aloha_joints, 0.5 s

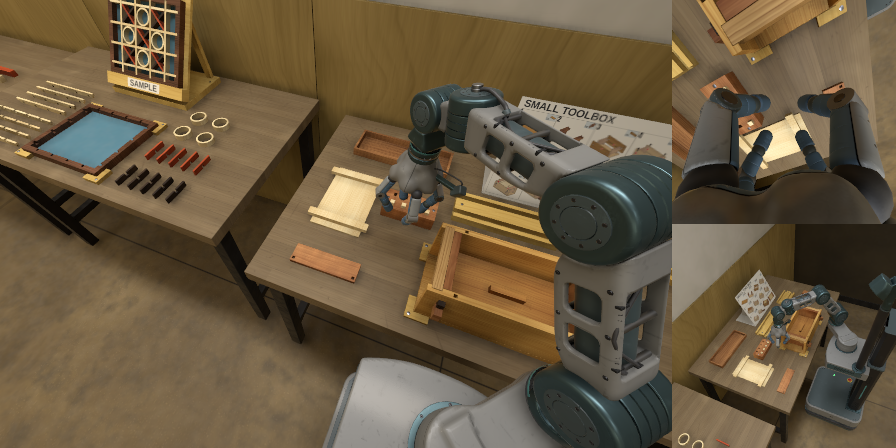R joints 44 -89 30 78 -4 72 -60, 492 206 989, -1 2 -100, -32 95 3, 56, tips 0 -37 158, 37 0 157, 0 37 157, -37 0 158. Torso joints 583. Base. Head 22 54. Camera 8 191 1545, 54 22 -81, 37 -93 0
[0.773, -1.546, 0.525, 1.354, -0.075, 1.252, -1.055, 0.35, 0.000, -0.037, 0.158, 0.037, 0.000, 0.157, 0.000, 0.037, 0.157, -0.037, 0.000, 0.158, 0.583, 0.000, 0.000, 0.000, 0.383, 0.943]

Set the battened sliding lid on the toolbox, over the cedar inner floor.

[0.416, -1.321, 0.727, 1.058, -0.062, 1.349, -1.217, 0.35, 0.000, -0.037, 0.157, 0.038, 0.000, 0.157, 0.000, 0.037, 0.157, -0.038, 0.000, 0.157, 0.581, 0.000, 0.000, 0.000, 0.383, 0.943]
